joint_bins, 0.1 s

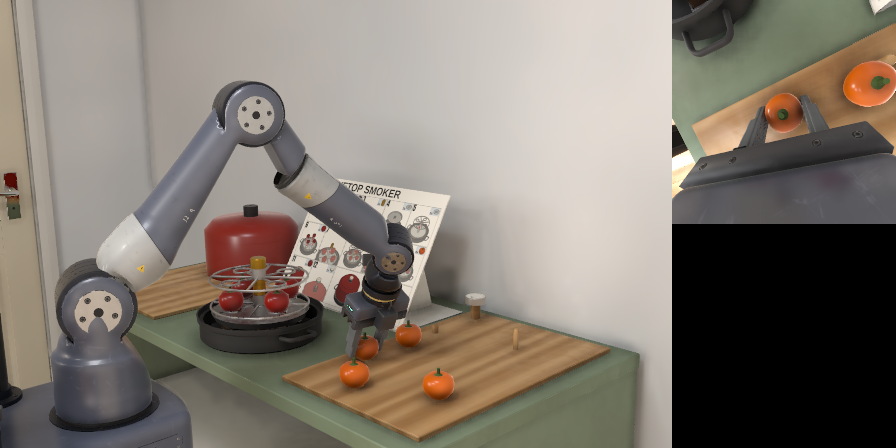R joints 20 48 83 29 58 61, 533 -71 33, 7 42 -91, 99 -15 1, 48. Torso joints 512. Base. Camera -413 -1142 562, 62 75 -20, 77 -64 -3

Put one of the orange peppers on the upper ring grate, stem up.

128 126 128 128 129 129 105 128 128 128 128
